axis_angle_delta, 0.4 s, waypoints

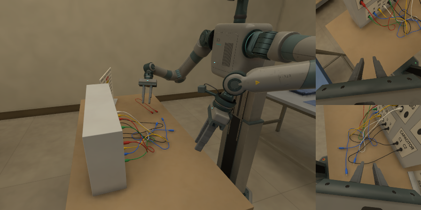R 515 -269 150, 25 51 -82, 90 -43 0, 34. L 495 412 245, 29 -18 -94, -51 -86 0, 34. Base. Camera 826 901 646, -30 -87 -40, -95 32 1

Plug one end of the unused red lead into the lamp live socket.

right position: -5.3 -9.8 -4.4; rotation: 0.03 0.00 1.00 28.6
left position: 0.0 0.0 0.0
